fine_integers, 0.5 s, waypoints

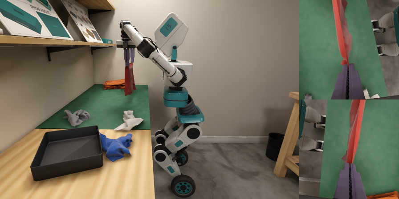R 422 -149 317, -1 15 -99, 100 4 -1, 2. L 413 127 317, 0 -15 -99, -100 -1 0, 2. Base. Camera 172 1336 443, 6 -95 -31, -100 -7 2
42238,-14926,31719,-21038,-21781,-1496,181,41295,12669,31699,21559,-21255,1643,245,0,0,0

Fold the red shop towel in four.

41544,-13674,33305,-21417,-21424,-1513,0,41538,13834,33335,21468,-21448,1638,0,3,8,4
